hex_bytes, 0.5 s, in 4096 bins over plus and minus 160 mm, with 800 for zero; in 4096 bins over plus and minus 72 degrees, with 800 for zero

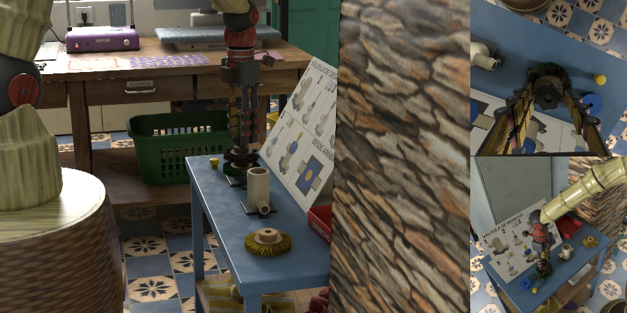R 9 462 1508, 0 100 0, -59 0 81, 50. Camera 588, 0 33 94, 100 1 0

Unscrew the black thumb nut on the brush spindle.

8007F77FB8037FEE2E9FA
